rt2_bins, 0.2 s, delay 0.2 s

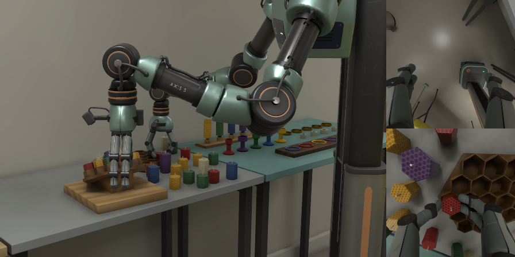R 483 -475 48, 0 0 -100, 97 -22 0, 29, tips 0 -23 145, 12 22 146, -12 23 147. L 497 411 248, 0 0 -100, 0 -100 0, 126, tips 0 75 145, 12 -74 147, -12 -74 147. Base. Camera 330 1598 608, 2 -98 -22, -100 -2 1

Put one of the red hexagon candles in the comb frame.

0 128 128 130 128 128 128 194 128 125 129 128 131 129 128 132 129 128 128 128 128 128 128 0 128 128 128 128 128 128 128 128 128 128 128 128
